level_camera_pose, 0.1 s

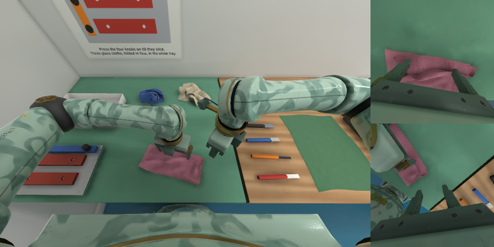R 103 370 167, -1 100 0, 57 1 82, 50. L -42 461 185, 0 100 0, 96 0 -28, 104. Base. Head 0 55. Camera 1292, 0 82 57, 100 0 0
R526593292499600500557501582050 L490615296500600500596500472104 B500500500 E500500

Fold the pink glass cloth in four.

R526592292 L489612295500600500596500473102 E499500
